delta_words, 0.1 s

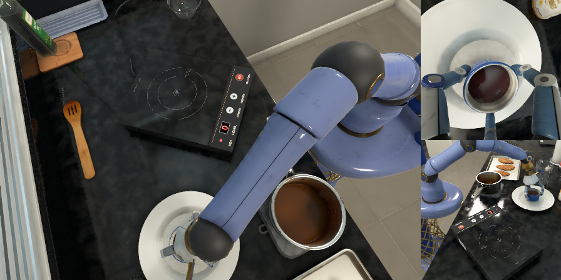R -94 642 -37, -29 95 -10, -74 -16 65, 81, tips 0 -48 146, 41 23 146, -45 24 146. Camera 1596, -5 93 36, 100 6 0

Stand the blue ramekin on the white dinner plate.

R down 4 away 1 close 15t500524496i470484491m533482491
